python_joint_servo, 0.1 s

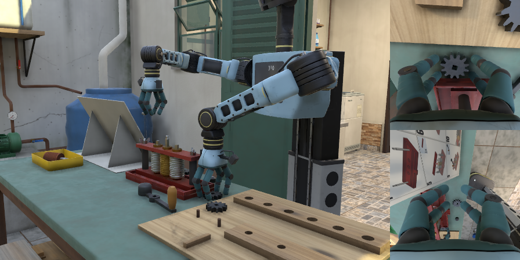R joints 106 51 -98 97 -79 93 23, 495 -233 220, 0 0 -100, -92 -39 0, 20, tips 19 -18 131, 19 18 131, -19 18 131, -19 -18 131. L joints 94 51 -118 112 -97 66 85, 420 203 18, -1 0 -100, 92 39 0, 55, tips 19 36 131, 19 -36 131, -19 -35 131, -19 36 131. Torso joints 741. Base. Camera 829 1156 363, -34 -93 -15, -94 35 0
right.servo_j([1.853, 0.887, -1.713, 1.689, -1.386, 1.621, 0.397])
right.gripper.move(0.020)
right.move_thumb(0.019, -0.018, 0.131)
right.move_index(0.019, 0.018, 0.131)
right.move_middle(-0.019, 0.018, 0.131)
right.move_ring(-0.019, -0.018, 0.131)
left.servo_j([1.634, 0.888, -2.059, 1.949, -1.701, 1.151, 1.479])
left.gripper.move(0.055)
left.move_thumb(0.019, 0.036, 0.131)
left.move_index(0.019, -0.036, 0.131)
left.move_middle(-0.019, -0.035, 0.131)
left.move_ring(-0.019, 0.036, 0.131)
torso.move(0.741)
base.move(0.000, 0.000, 0.000)

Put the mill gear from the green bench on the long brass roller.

right.servo_j([1.853, 0.886, -1.713, 1.688, -1.386, 1.621, 0.397])
right.gripper.move(0.021)
right.move_thumb(0.019, -0.019, 0.131)
right.move_index(0.019, 0.018, 0.130)
right.move_middle(-0.019, 0.019, 0.130)
left.servo_j([1.621, 0.885, -2.063, 1.942, -1.713, 1.139, 1.481])
left.gripper.move(0.056)
left.move_middle(-0.019, -0.036, 0.131)
